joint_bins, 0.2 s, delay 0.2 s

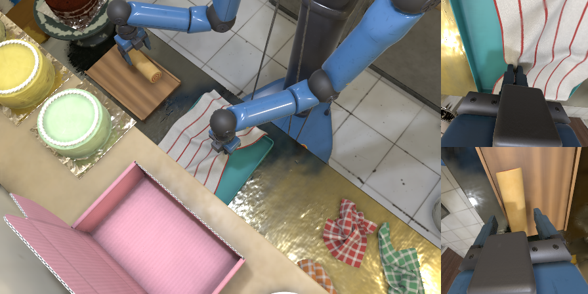R joints 52 4 107 0 -111 -128, 311 -512 928, 0 0 -100, 97 -25 0, 80. L joints -36 16 84 0 -100 25, 449 -56 892, 0 -1 -100, -20 -98 0, 8. Torso joints 766. Base. Camera 769 198 2078, -25 -22 -94, -53 85 -5

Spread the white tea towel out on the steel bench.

128 128 128 128 128 128 216 134 120 143 128 121 122 17 128 128 128 128
